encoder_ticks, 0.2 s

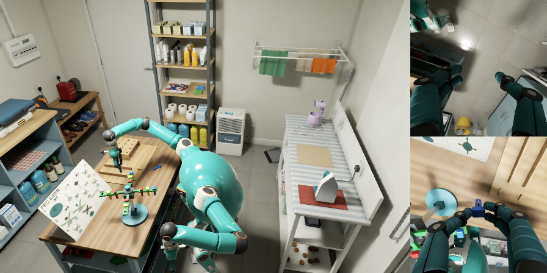R joints 122 74 -77 90 -69 103 -34, 506 -259 1083, -3 0 -100, -18 -98 1, 18, tips 0 -19 145, 12 17 146, -12 17 147. L joints 133 129 -93 123 -72 104 103, 295 465 1042, 1 1 -100, 16 99 1, 59, tips 0 39 145, 12 -37 146, -12 -37 146. Torso joints 424. Base. Camera 322 1119 2201, -23 -78 -58, -96 29 -2
3440,2893,1169,3077,1261,3222,1663,18,0,-19,145,12,17,146,-12,17,147,3562,3517,994,3449,1232,3234,3224,59,0,39,145,12,-37,146,-12,-37,146,424,0,0,2048

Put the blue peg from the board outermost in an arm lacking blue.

3466,2790,1170,2982,1255,3238,1672,4,0,-7,141,12,7,143,-12,7,144,3563,3518,995,3449,1233,3235,3224,60,0,39,145,12,-38,146,-12,-38,146,424,0,0,2048
